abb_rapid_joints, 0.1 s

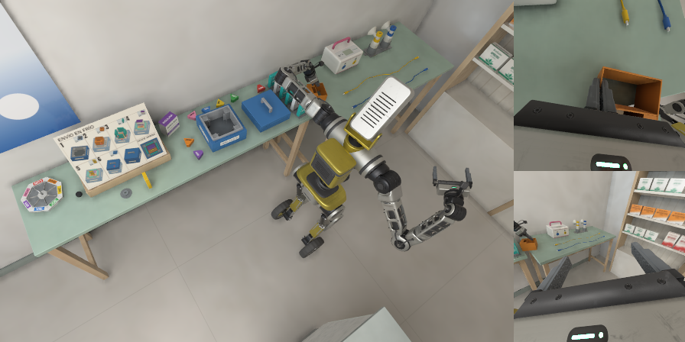R joints -8 49 78 131 -58 80 -32, 276 -344 409, 77 64 -7, 62 -70 36, 110. L joints 61 100 -85 85 -50 43 -59, 385 563 69, 54 -23 -81, -40 -92 0, 3. Torso joints 435. Base. Camera -863 -350 1509, 33 36 -87, 82 -56 8
T_ROB_R: MoveAbsJ [-8.2,49.0,77.9,130.9,-57.6,80.4,-31.8], vmax, fine, tool0;
T_ROB_R: g_MoveTo 110.0;
T_ROB_L: MoveAbsJ [61.0,100.1,-84.6,85.3,-49.7,43.2,-59.2], vmax, fine, tool0;
T_ROB_L: g_MoveTo 2.5;
Set_torso [435.3];
Set_base [0.0,0.0,0.0];

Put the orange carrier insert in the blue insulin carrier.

T_ROB_L: MoveAbsJ [61.4,102.0,-80.2,86.7,-52.5,47.1,-55.4], vmax, fine, tool0;
T_ROB_L: g_MoveTo 0.0;
